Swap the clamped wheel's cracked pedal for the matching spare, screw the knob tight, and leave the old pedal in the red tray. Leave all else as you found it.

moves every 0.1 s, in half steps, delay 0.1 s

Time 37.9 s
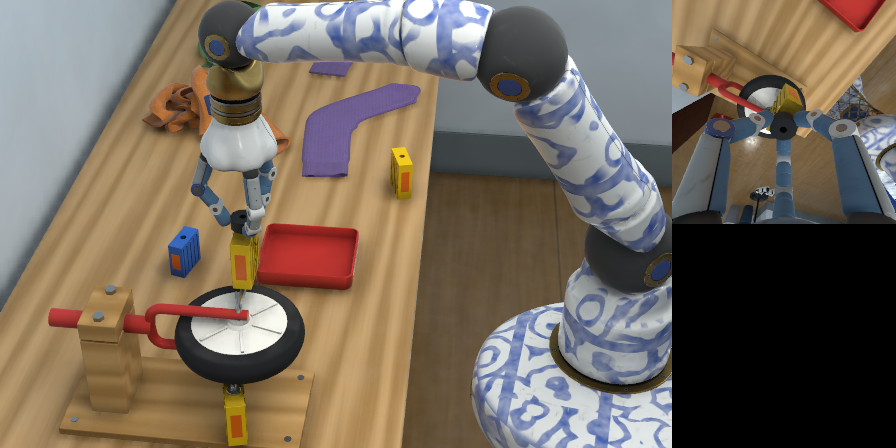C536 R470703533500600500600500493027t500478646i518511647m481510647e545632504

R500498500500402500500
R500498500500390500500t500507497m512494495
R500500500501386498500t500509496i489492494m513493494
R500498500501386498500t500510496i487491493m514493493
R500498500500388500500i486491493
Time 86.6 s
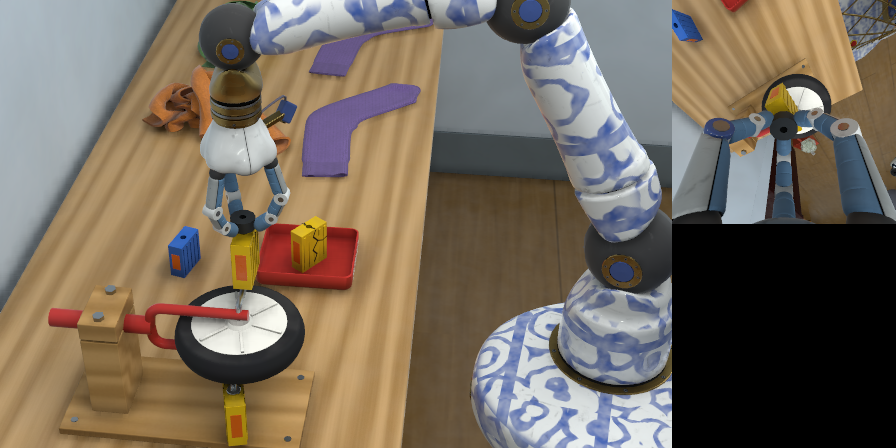C536 R470704533500600500527500404026t500478646i519510646m483509645e551629531

R503498499500614500500
R503498499499612502500
R503498499499612502500
R503498499500612500500
R501498498500612500500
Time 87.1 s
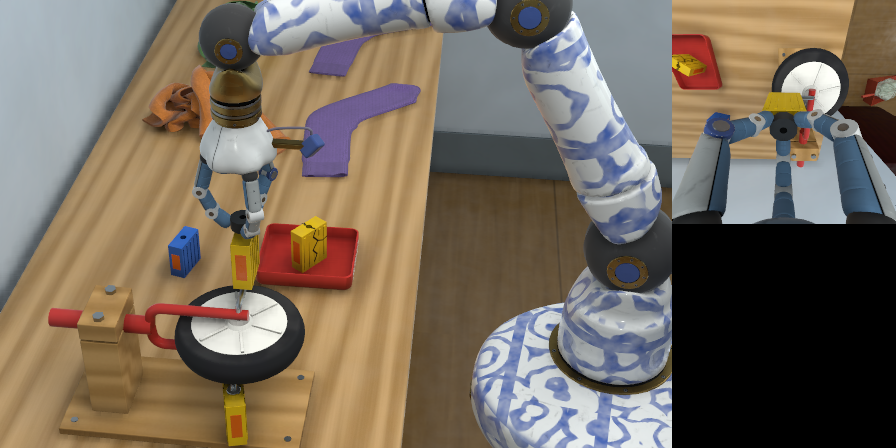C536 R470704533500600500432500427026t500478646i518511646m482509646e551628527

R501498498499612502500
R503498499499612502500
R502498496499612502500i489492495m513494494
R502498496499614502500
R502498496499612502500
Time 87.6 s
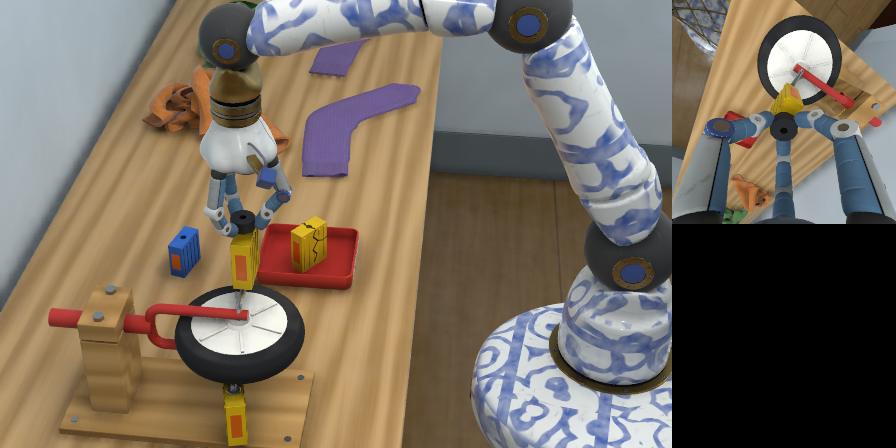C536 R470704533500600500402500519026t500479646i518511646m482510646e550628524

R501498498500612500500
R499498497500612500500
R499498497499612502500
R499498497499612502500
R499498497499612502500
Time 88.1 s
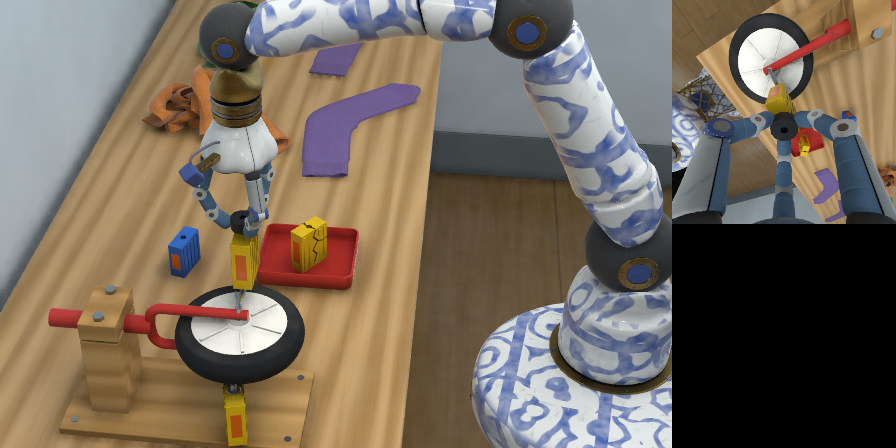C536 R470704533500600500465500594026t500479646i518511646m483510646e550628521

R499498497500614500500
R499498497502614501500
R498498499502614501500
R498498499501612503500
R498498499499612502500
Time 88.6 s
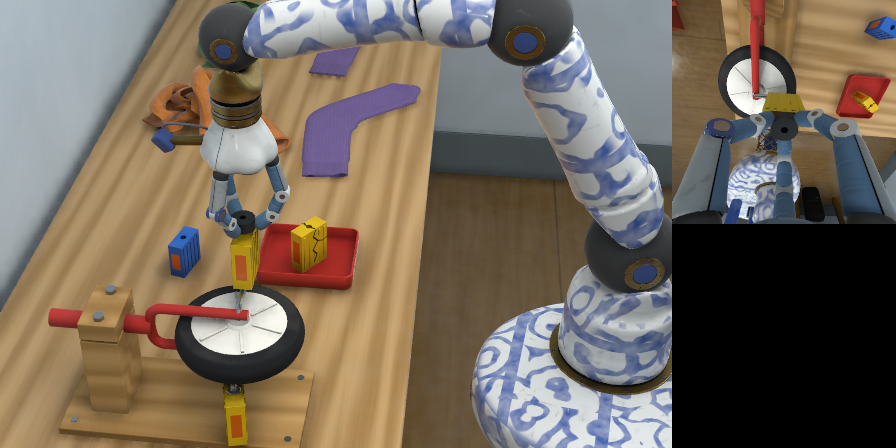C536 R470704533500600500562500579026t500479646i519511646m483510646e549629517

R498498499499612502500i487493493
R499498502500608500500
R500498500500586500500
R500498500502560501500
R500500500500548500500t499507497i489494495m510494495e497502483
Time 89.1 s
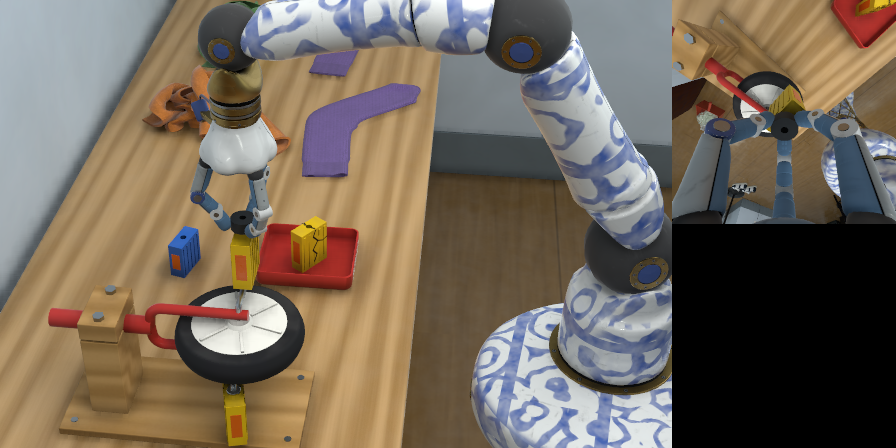C536 R470704533500600500600500502026t500479646i519511646m483510646e548629514

R502500501500546500500t499505498i492495496m508495496e485512450
R502500501500542500500t499505498e478524422
R500498500502526501500t499506497i491495496m509496496
Rt499507497e492510474
hold
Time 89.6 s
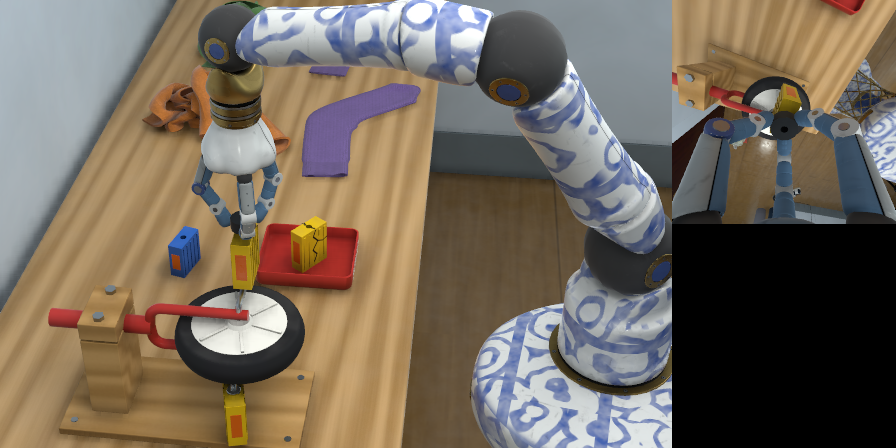C536 R470704533500600500595500470027t500478646i519511646m483510646e545632503

hold
R499498502500496500500t499504498i493497497m506496497
R500498500500492500500t500501499i498499499m502499499
R500498500500482500500t500499500i501500500m499500500
R500498500500472500500t500499500i501500500m499501500
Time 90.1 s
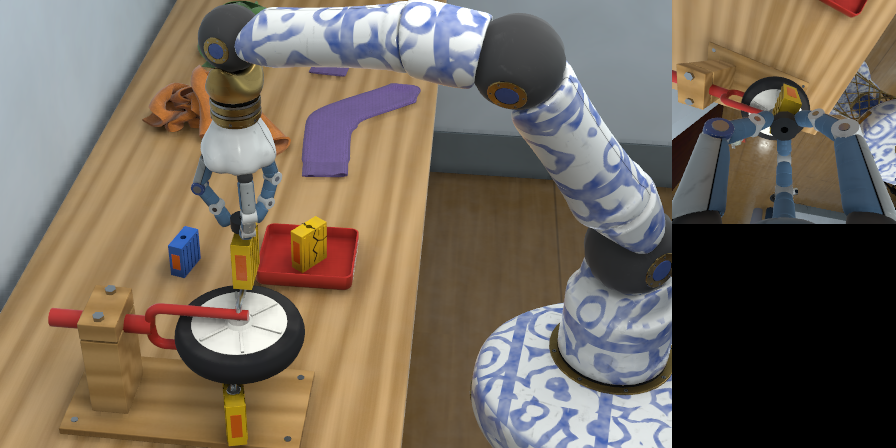C536 R470704533500600500596500474028t500478646i520512646m482510646e545633502

R500498500500456500500t500498500i502500500m499501500
R500498500500440500500t500497500i502501500m499502500
R502500501500416500500t500497500i503501500m498502500
R502500501501398498500t500499500
R500498500501388498500t500499500m497502500
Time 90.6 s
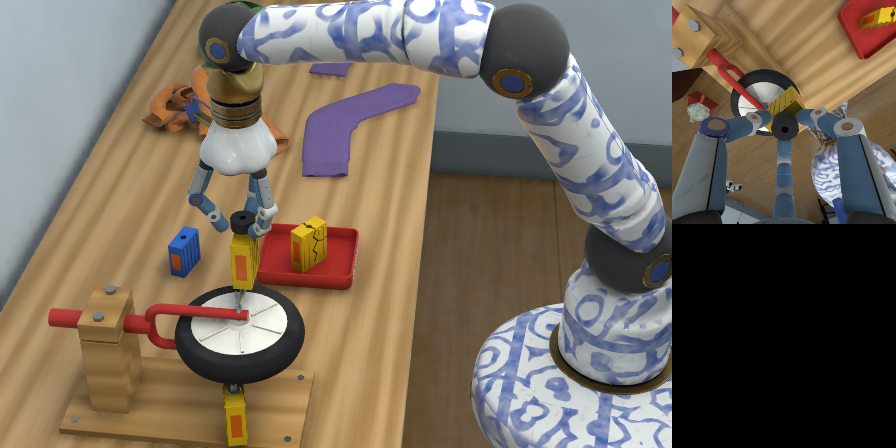C536 R470704533500600500596500528034t500474646i523513646m480512646e546631505

R500500500498386499500m497501500
R500500500498388499500t500498501m497501500
R499498502500388500500
R500498500500386500500
R500500500500386500500
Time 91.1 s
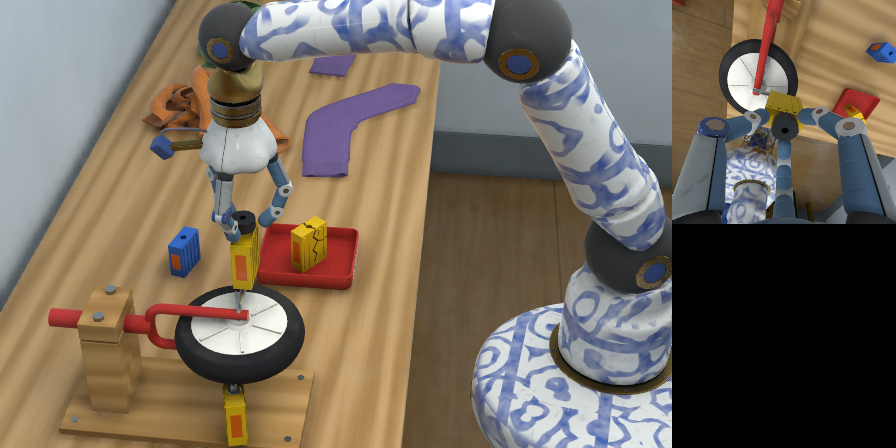C536 R470704533500600500526500597039t500472647i524514646m477514646e547630510

R500500500501388498500
R501500498501386498500
R500500500501388498500
R502498501498388499500
R500498500498388499500
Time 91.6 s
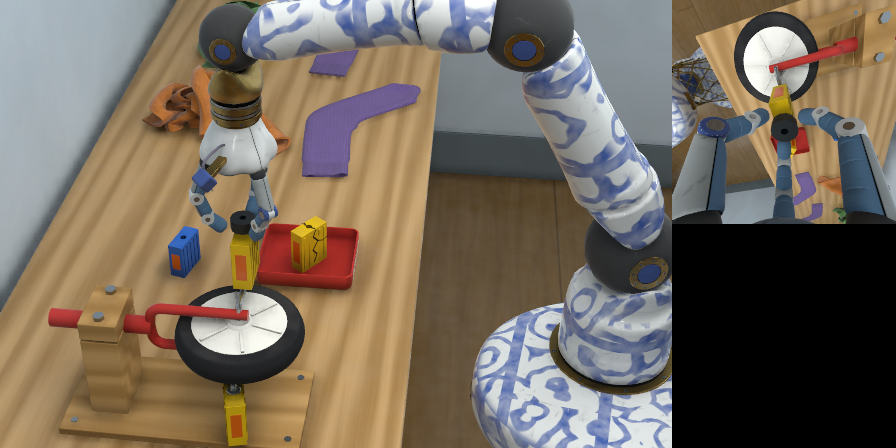C536 R470704533500600501431500572039t500472647i524514646m476514646e549629514

R500500500501386498500
R500500500501386498500
R500498500501388498500
R500498500500388500500
R500500500498386499500
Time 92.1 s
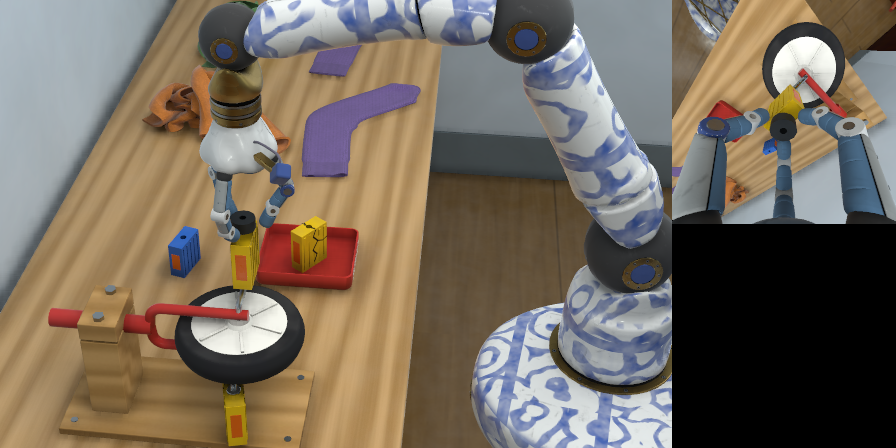C536 R470704533500600500402500479039t500472647i524514646m476514646e549628518

R500500500499386497500e499500506
R500500500501386498500
R501500498500386500500
R502500501500388500500
R500500500501388498500
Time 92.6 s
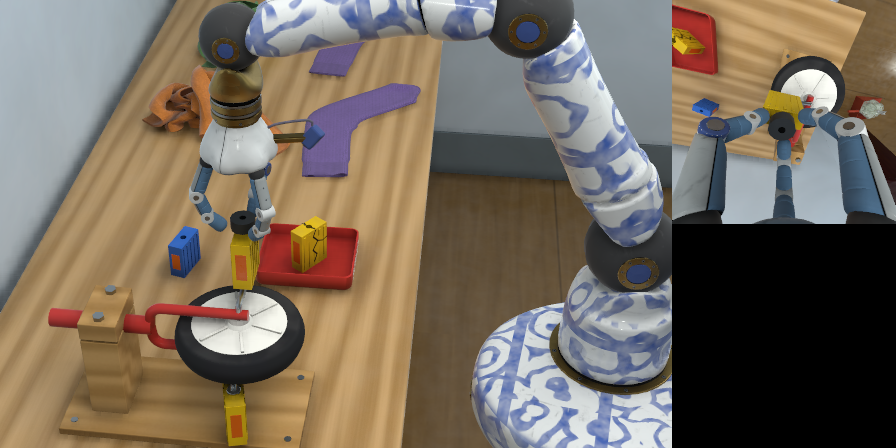C536 R470704533500600500468500405039t500472647i524514646m476514646e550628521

R498498499501388498500
R500498500500386500500
R502500501500386500500
R502500501500386500500
R500500500501392498500
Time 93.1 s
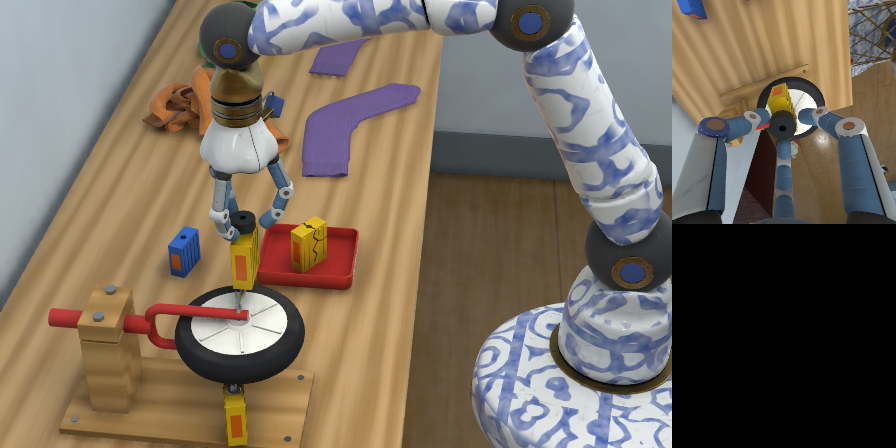C536 R470704532500600500564500423039t500472647i524514646m476514646e550628524

R500500500501416498500
R500500500500444500500
R500498500500458500500
R501500498500462500500
R501502498501462498500e500506539
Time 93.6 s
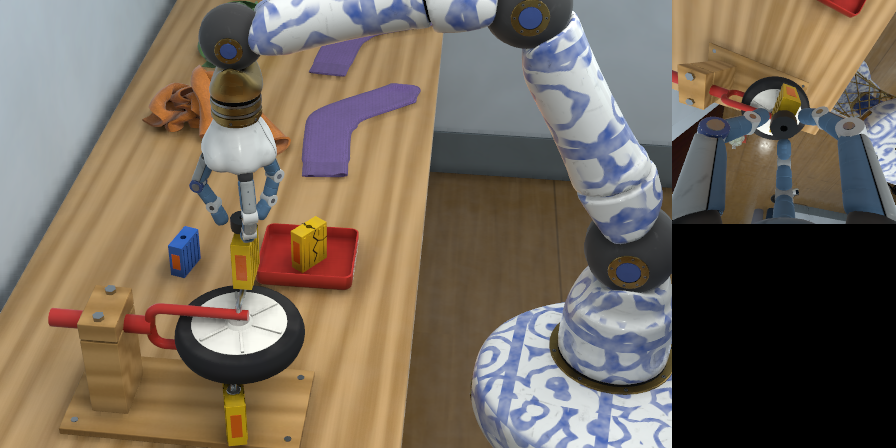C536 R470704533500600500597500475039t500472647i524514646m476514646e550628527

R500500500500468500500e502512564
R498496504499482502500
R500498500
hold
hold
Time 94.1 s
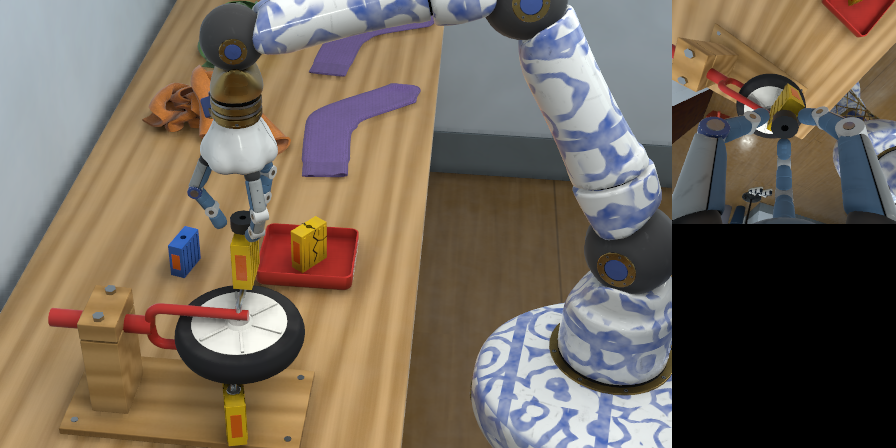C536 R470704532500600501600500494039t500472647i524514646m476514646e551630535

Rt500504500i497498500m502498500
R499498497498502499500t500505500i496498500m503498500
R500498500500504500500t500505500
R500500500500504500500t500505500i496498500m503498500
R500500500500506500500t500505500i501500500m503498501
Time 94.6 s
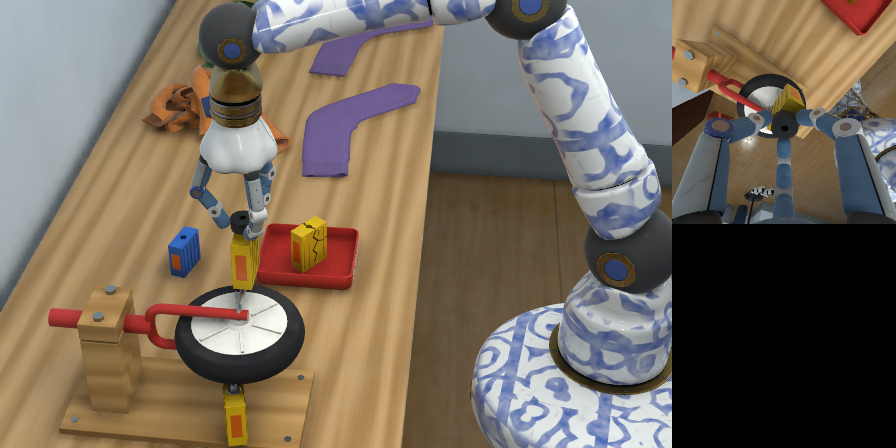C536 R470704533500600500600500492032t500477647i521512647m479512646e551630535

R500500500500508500500t500500499m503498501
R501500498500516500500t500499499m504498500
R501500498500526500500m505497500
R500500500500546500500m505497500
R499500502500564500500m505497500
